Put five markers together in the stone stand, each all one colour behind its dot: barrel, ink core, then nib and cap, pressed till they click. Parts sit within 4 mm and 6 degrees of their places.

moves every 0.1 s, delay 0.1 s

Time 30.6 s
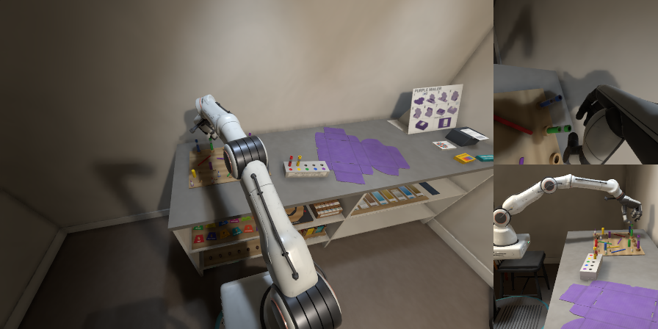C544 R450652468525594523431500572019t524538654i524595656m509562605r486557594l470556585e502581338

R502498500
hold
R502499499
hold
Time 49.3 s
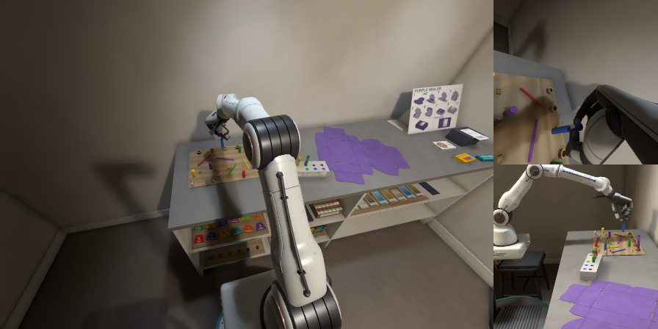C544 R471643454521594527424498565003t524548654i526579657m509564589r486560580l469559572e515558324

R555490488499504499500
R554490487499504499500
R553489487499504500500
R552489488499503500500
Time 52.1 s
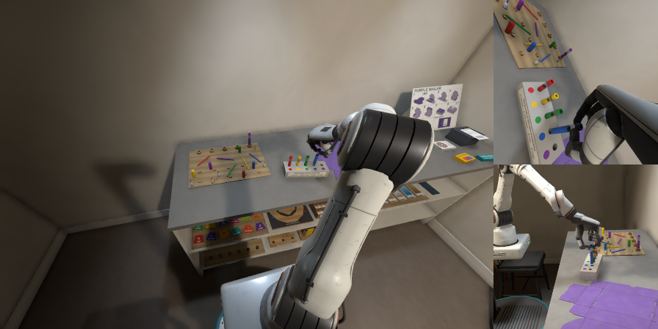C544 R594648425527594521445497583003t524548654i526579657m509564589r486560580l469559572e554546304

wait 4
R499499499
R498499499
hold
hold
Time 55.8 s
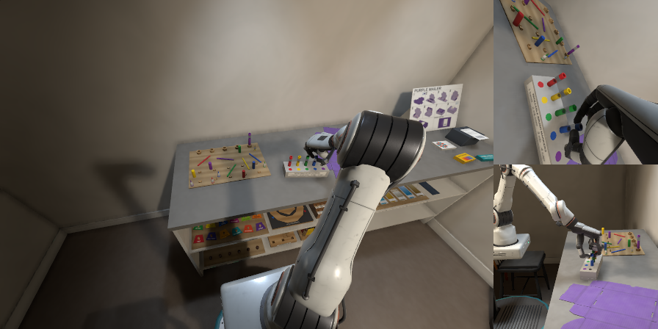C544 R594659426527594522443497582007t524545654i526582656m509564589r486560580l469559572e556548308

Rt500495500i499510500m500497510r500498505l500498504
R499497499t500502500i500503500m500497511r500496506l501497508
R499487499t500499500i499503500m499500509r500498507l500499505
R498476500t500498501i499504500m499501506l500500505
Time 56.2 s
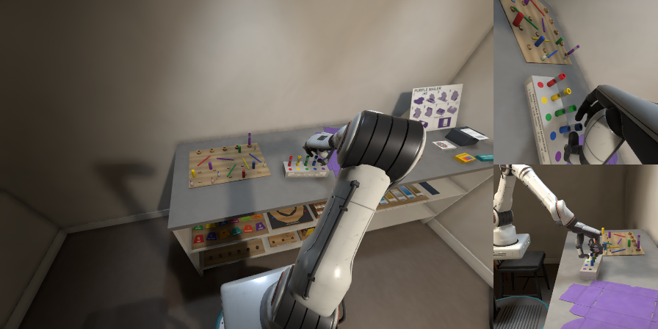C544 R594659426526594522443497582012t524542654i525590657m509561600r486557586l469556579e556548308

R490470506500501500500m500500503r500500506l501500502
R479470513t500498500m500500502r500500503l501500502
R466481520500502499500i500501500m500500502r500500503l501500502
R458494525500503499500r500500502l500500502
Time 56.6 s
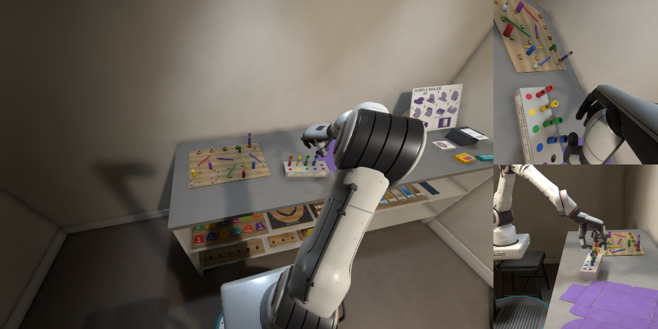C544 R588647430527594522444497583018t524538655i524595657m509561604r486557592l470556582e553546305

R454500527500503499500
R455500527500503500500l500499501
R455499527500503500500l501499501
R454500528500503500500
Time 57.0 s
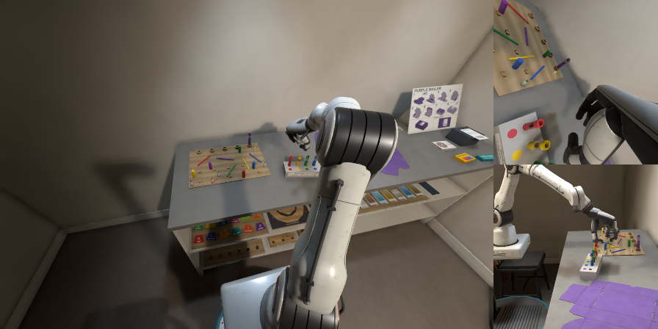C544 R569647441528594519448498586019t524538654i524595657m509562605r486557594l469556584e547547310

R454500528501503499500
R455500527501503499500
R454500527501503500500
R455500527501503500500
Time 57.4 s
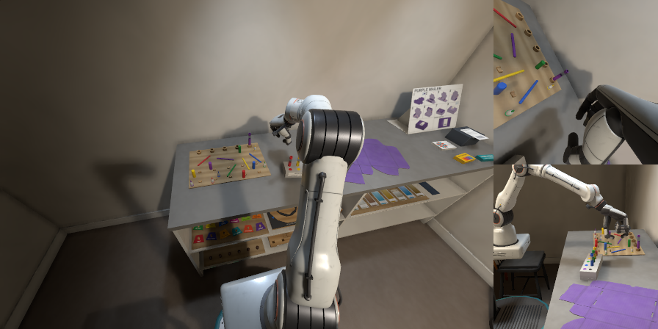C544 R550647453530594516453500588019t524538654i524595657m509562606r486557594l470555585e540551318

R454500528501502500500
R454500528501502500500
R455501527500503500500
R455501527500503500500
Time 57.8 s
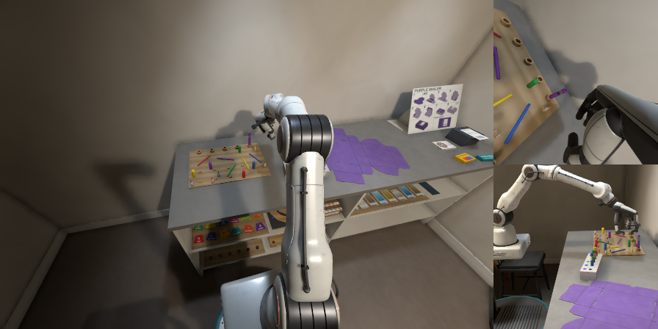C544 R530648466531594515457500590019t524538654i524595657m509562606r486557594l470555585e533558327

R456501527501502500500
R458501526501502500500
R469506519
R481511511
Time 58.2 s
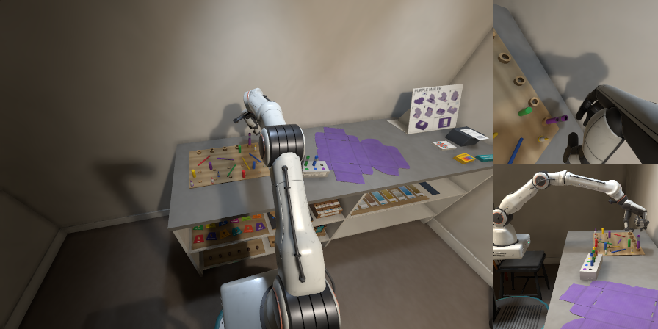C544 R512649477531594512460501592019t524538654i524595657m509562606r486557594l470555585e525571338

R493509504
R498503501
hold
hold
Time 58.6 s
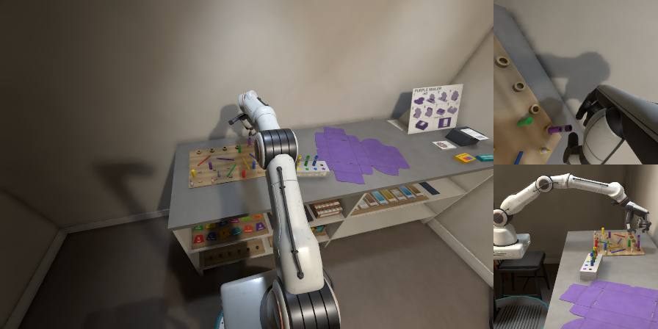C544 R508652479532594513460501592019t524538654i524595657m509562606r486557594l470555585e522576341

hold
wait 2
R502499500
hold
hold
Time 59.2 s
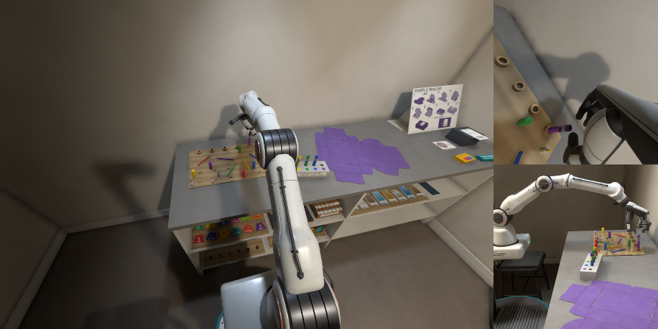C544 R509652479531594513460500592019t524538654i524595657m509562606r486557594l470555585e522576341

hold
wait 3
R501505499501500500500t500505500i500495500
R501511499
R501515499i500495500
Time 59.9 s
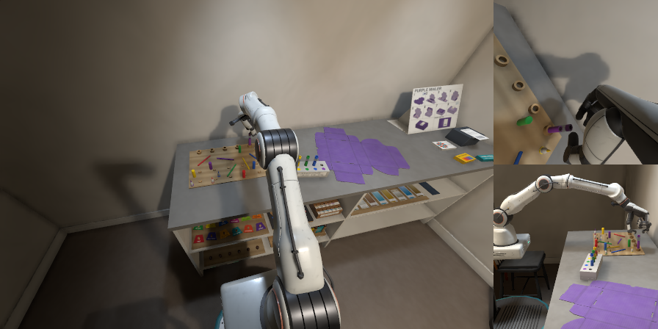C544 R509654480531594514460500592016t524540654i524593657m509562606r486557594l470555585e522576341

R500514500i501494499
R500512500t500501500
R500509499t500501500i501495500
R501504499t500503500i500495500
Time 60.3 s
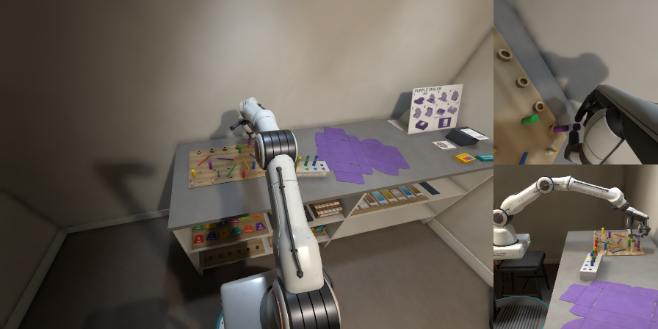C544 R509660480531594514460500592010t524543654i525587656m509562605r486557594l470555585e522578342

Rt500503500i500495500
Rt500504500i500495500
Rt500504500i501495500
R500499499t500504500i501495500
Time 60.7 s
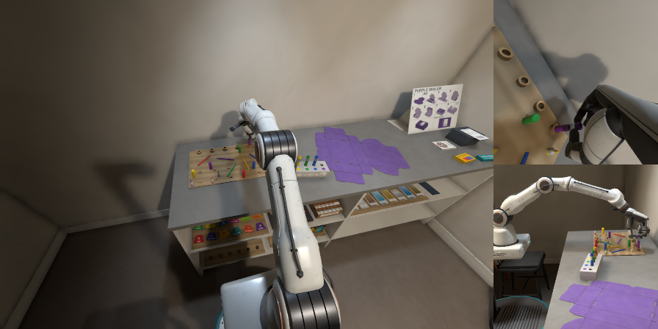C544 R509661480531594514460500592004t524547655i525582657m509562605r486557594l470555585e522578342

Rt500499500i500499499
Rt500502499i500497498m500500498r500500498l500500499
Rt501504498i501496497m500499495r500500496l501500496
R500498499t501506497i501495497r500500496
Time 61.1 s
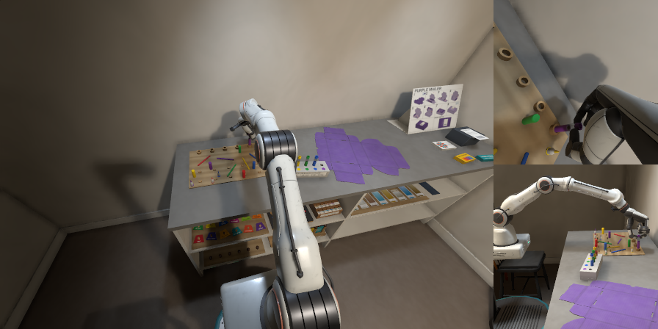C544 R509661480531594514460500592002t524547655i526581657m509562604r486557593l470555584e522578342

R500491499t501507497i501494497m500500495r500500496l501501496
R500482499m500500495r500500496l501501496
R501475499i501494498r500500496
R501475499m500500496r500501496l500501497
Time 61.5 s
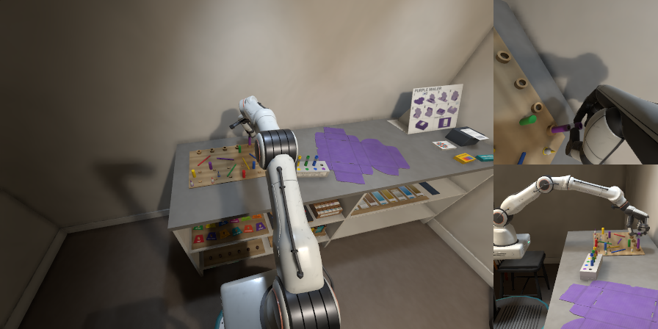C544 R509656480531594514460499592001t525549654i526580656m509561598r486557588l471556579e522577341

R501484499m500500496r499501496l500501497
R500493499
Rm500500496r499501496l500501497
hold
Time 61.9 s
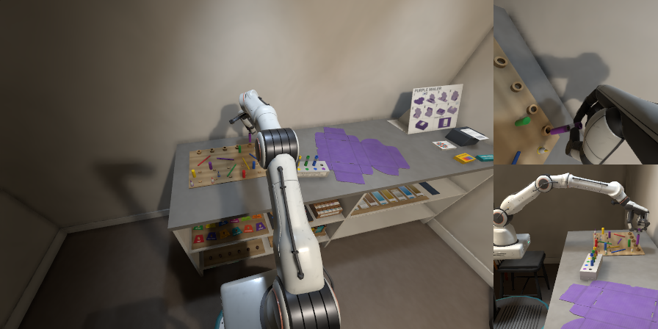C544 R509651480531594514460500592000t525549654i526580657m509561593r486557583l470557575e523576341

R501497499t501505499m500501497l500501498
R502488498m500502498r500502498l500501498
R506478496
R517473490501499501500
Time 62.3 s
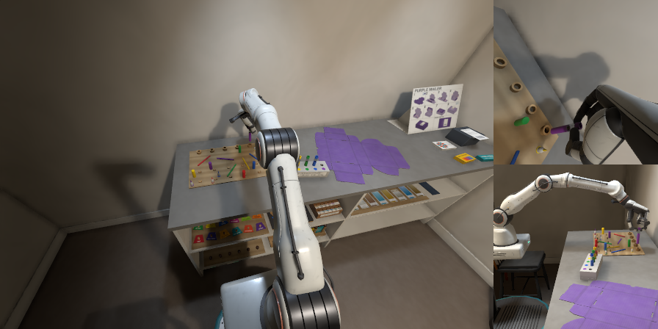C544 R509648479531594514460500592001t525549654i526580657m509563590r486559580l469559573e523575340

R529475483t500505498m500501499r499502499
R539482478500498501500
R544489475500498500500
R547494474500498500500
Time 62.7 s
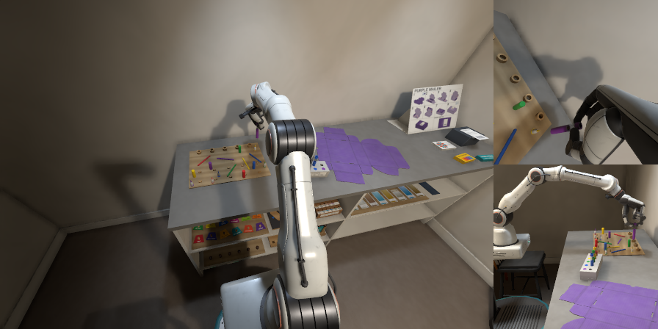C544 R522639472530594516458498591002t525549654i526580657m509564589r485561579l469559572e528565333

R546493474500498501500
R546493474500498501500
R546493473500498501500
R546494473500498500500
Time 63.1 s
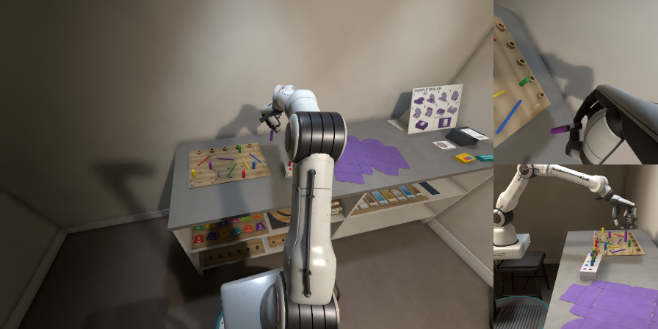C544 R542636461529594519455496589002t525549654i526580657m509564589r485561579l469559572e536554322

R545494474500498500500
R546494474500498501500
R546493474500498501500
R546493474500498500500
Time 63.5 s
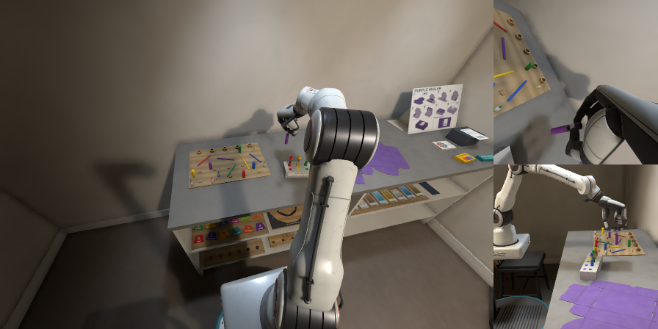C544 R562634451528594521452494587002t525549654i526580657m509564589r485561579l469559572e542548313

R545493474500498500500
R544494474499498501500
R545494474500498501500
R545496474500498500500
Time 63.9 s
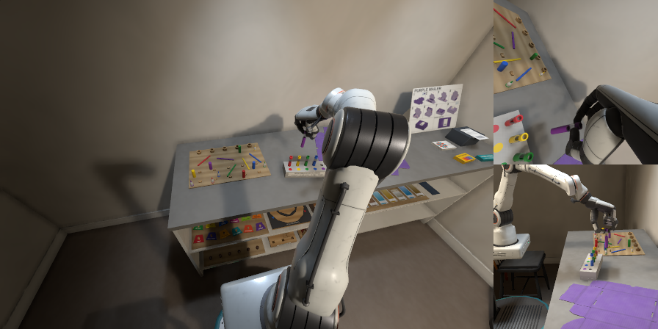C544 R581631440526594523449493586002t525549654i526580657m509564589r485561579l469559572e548546307

R545498474500498500500
R541505476
R536515479499498500500
R525526485
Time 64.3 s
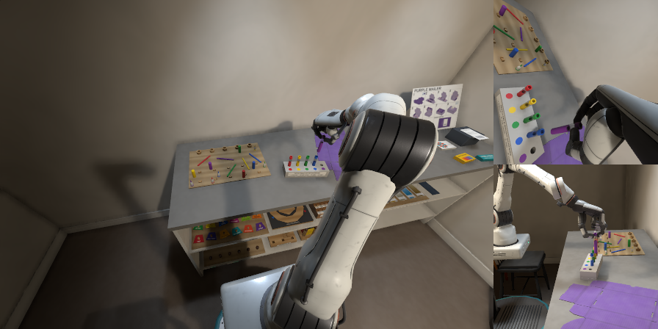C544 R599632430525593525447492584002t525549654i526580657m509564589r485561579l469559572e554545303

R517533490500499500500
R508532494
R503524497
R500513498
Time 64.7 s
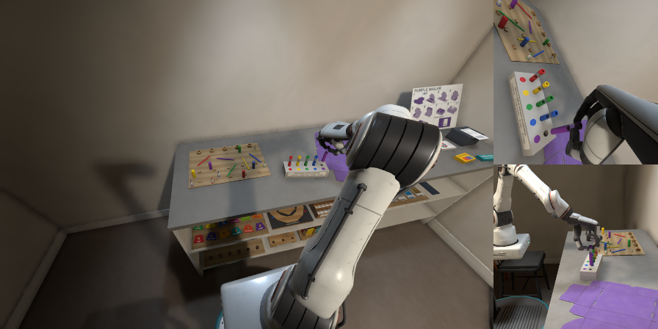C544 R606645426524594526445491583002t525549654i526580657m509564589r485561579l469559572e559548305

R499505499
hold
R499499499
hold
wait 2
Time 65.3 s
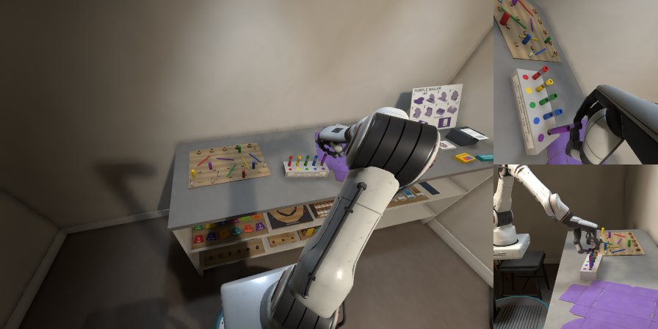C544 R606648426525594525445492583002t525549654i526580657m509564589r485561579l469559572e560548306

hold
R498498499
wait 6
R499501499
R500504498499500500500
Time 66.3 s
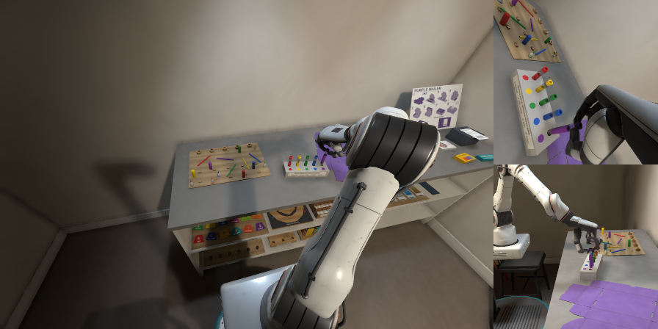C544 R606648426525594525445492583002t525549654i526580657m509564589r485561579l469559572e559548306

R500506498
R500505499
R499506499
R499507499
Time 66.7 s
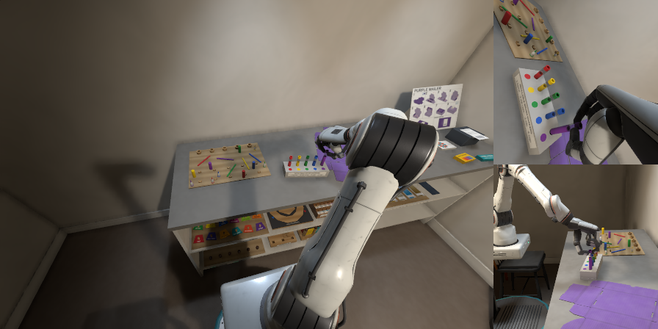C544 R606650426524594524445493583002t525549654i526580657m509564589r485561579l469559572e560549307

R499505499
hold
hold
R499507499
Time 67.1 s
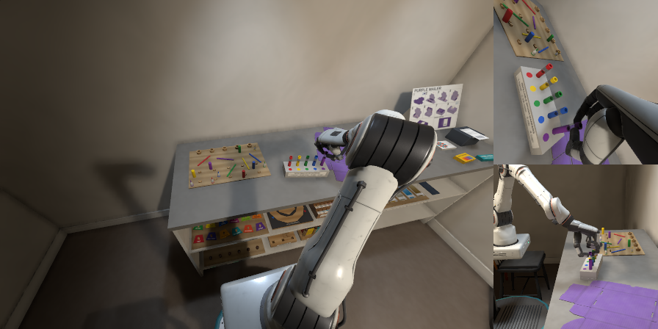C544 R606653426524594524445493583002t525549654i526580657m509564589r485561579l469559572e560549307

R499515499
R499517499
R500511499
R500505498
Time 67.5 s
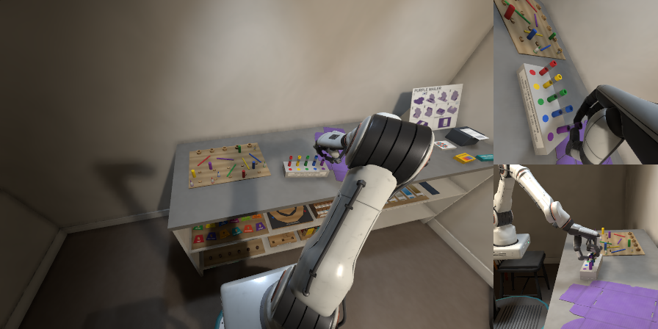C544 R605658426524594524445493583002t525549654i526580657m509564589r485561579l469559572e561551309

hold
hold
R500499499500499500500t500502499i500497498
R500499500500498500500t500501500i500499500
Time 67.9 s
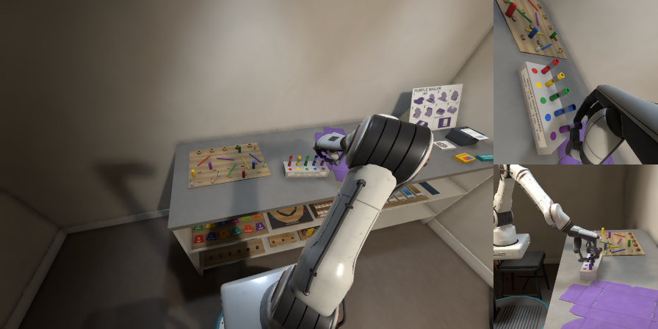C544 R606659426524594524445493583002t525549654i526580657m509564589r485561579l469559572e562551309

R500499500500498500500t500499500i500501500
R499499499t500498500i500502500
Rt500497500i500502500
Rt500497500i500503500
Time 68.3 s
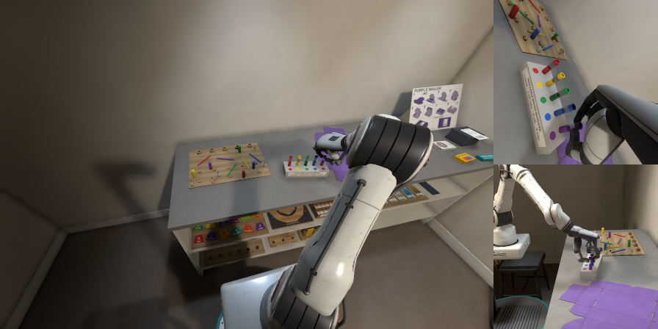C544 R606659426524594525443493582004t524547654i526582657m509564589r485561579l469559572e562552310

Rt500492500i499510499m500498506r500498505l501498505
Rt500494500m500497510l500498504
Rt500497500m500498512r500498510l501497508
Rm500500509r500499507l501499504
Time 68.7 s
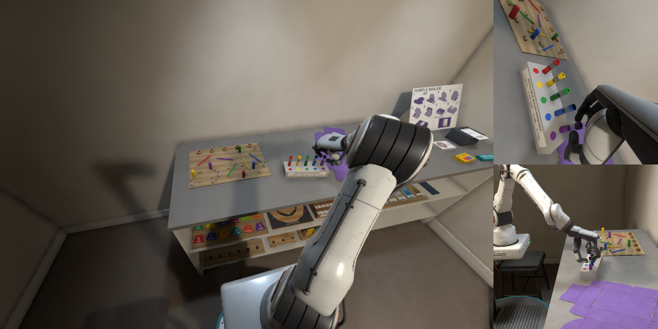C544 R606659426524594525443493582014t524541654i525590656m509562594r485559583l469557575e562551310

R499496499t500507500i500497500m500501508r500499509l501499508
R499486499501500499500i500496500
R497476500i500496500
R485471501500501500500t500499500i500499500
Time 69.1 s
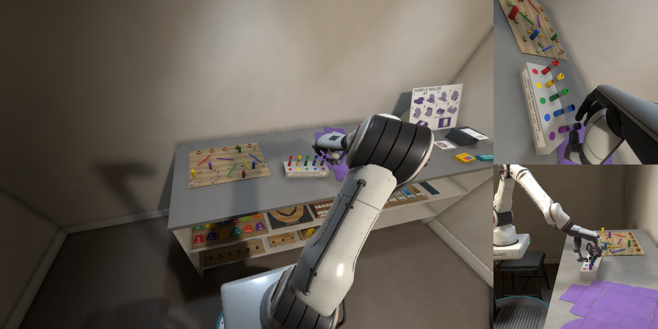C544 R605657426524594525443492582009t524545654i525590656m509562605r486557593l469556584e561551309

R471474504499502501500t500500499i500498499m500500497r500500497l501500498
R458485507496503503500t500500501i500498500m499500500r500499500l501500500
R450497509493504505500t501500500m500500499r500500499l501500500
R447503510491505505500t500501501m500500502r500500501
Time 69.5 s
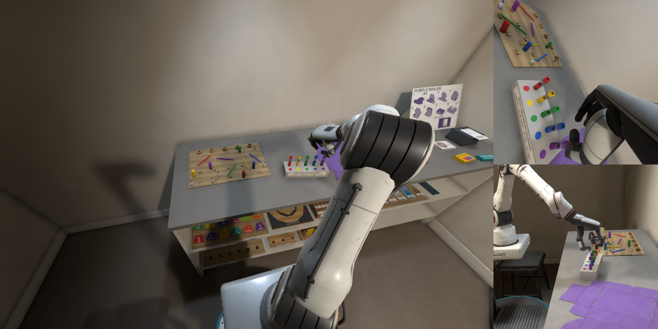C544 R594647428523595523446493584007t524546654i525588656m509562604r486557593l470556583e555547306

R447502510491506504500t500501500m500500501
R447502510492508504500t500504499i501497499m500500497r500501497l500500497
R446503510492510505500t500500499i500499500m500501500r500500501l500500501
R446503509493511504500t500499500m500500501r500500501l500500501
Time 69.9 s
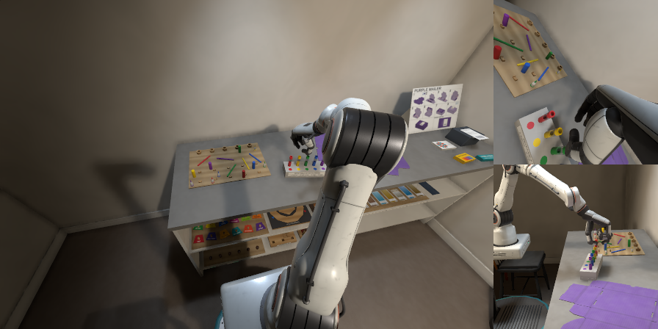C544 R572649432518598508454501589005t525547654i525587656m509561604r486557593l470556584e548547309

R447503509494512503500
R447503509496513502500
R447503508497513502500
R445502508499514502500
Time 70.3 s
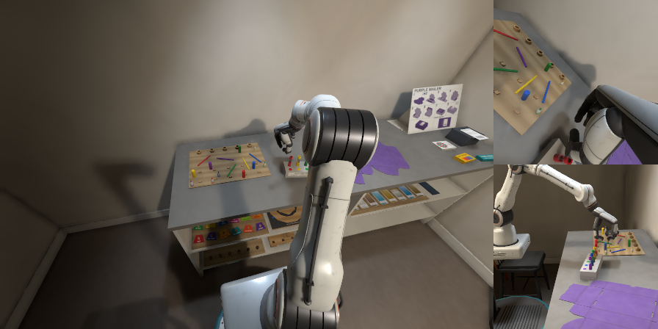C544 R548652435514599495471509595006t524547654i525587656m509561605r486557594l469556585e540548313

R447502508501514502500
R447503507502513502500
R447504507503512502500
R447504507504511503500
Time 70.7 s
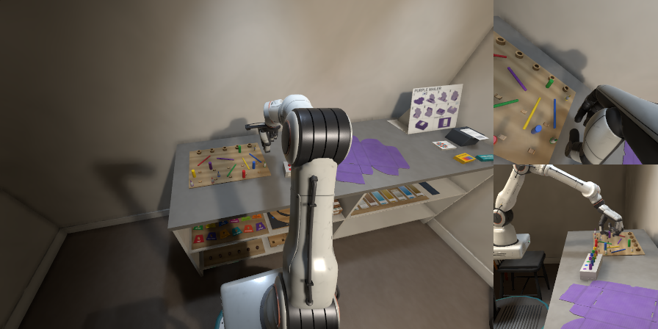C544 R525653439509599492490509599006t524547654i525587656m509561605r486557594l469556585e532549315

R447503507505510503500
R448503507505509504500
R449504506505508504500
R451509506505506504500
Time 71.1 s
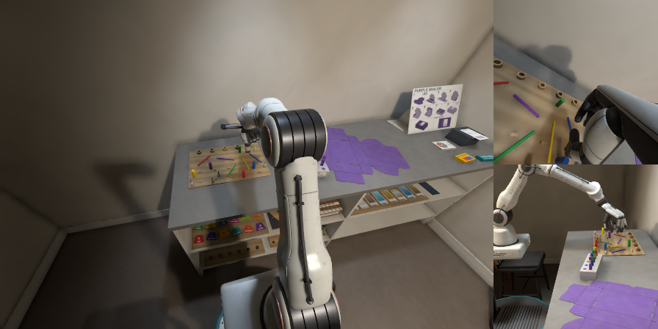C544 R502655443504600497505503600006t525547654i525587656m509561605r486557594l469556585e523551318

R457514505504505503500
R473520503
R487522501500502501500
R497515500
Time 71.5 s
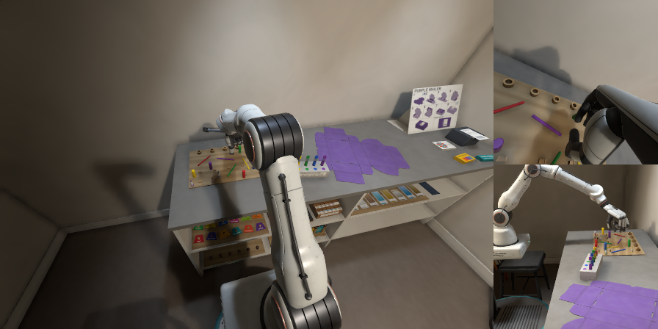C544 R484661445501600501513499599006t525547654i525587656m509561605r486557594l469556585e515556321

R499505500500500501500
hold
hold
hold
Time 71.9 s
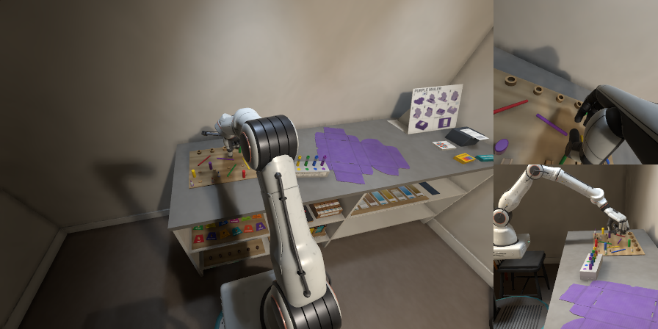C544 R482665446500600501514499599006t525547654i525587656m509561605r486557594l469556585e514558323

hold
R502499499
R503499499
hold
hold
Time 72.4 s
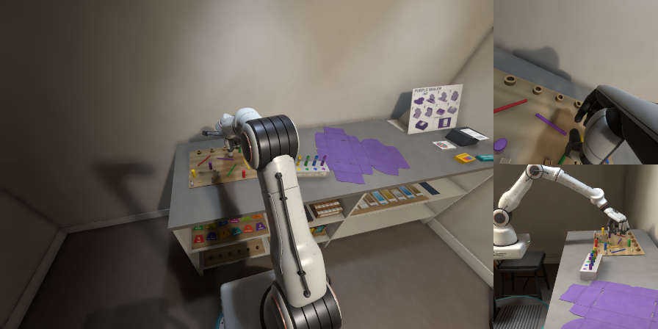C544 R483665446500600501514499599006t525547654i525587656m509561605r486557594l469556585e514558323

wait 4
R501506500
R502514500500501501500
R502520500
R501522500
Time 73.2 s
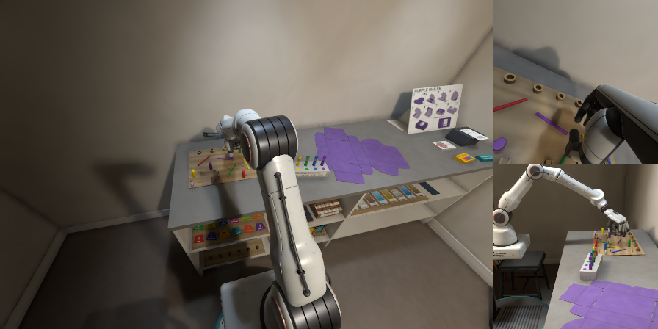C544 R483668446500600500514500599006t525547654i525587656m509561605r486557594l469556585e514559324

R500522499
R500520499
R501515499
R501510499
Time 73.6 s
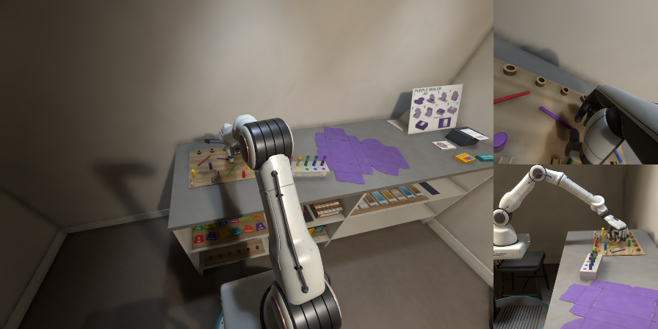C544 R483678446499600500514500599006t525547654i525587656m509561605r486557594l469556585e513562328

R501505499
hold
hold
Rt500505500i501496500
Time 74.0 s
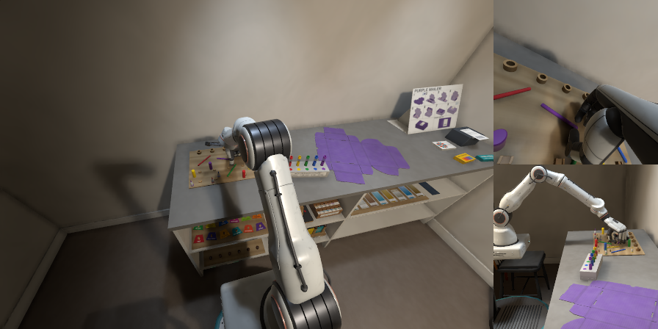C544 R483681446499600501514499599006t525547654i525586656m509561605r486557594l469556585e513563329

R500500499
Ri500496501
R501499499t500503500i500496501
Ri500496501
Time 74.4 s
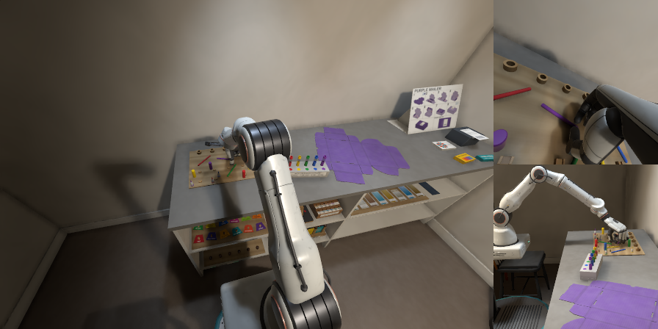C544 R483681446499600501514499599000t525551654i526582656m509561605r486557594l469556585e513563329

Rt500503500i501495500
Rt500503500i501495500
Rt500504500i500495500
Rt500500499i499500500
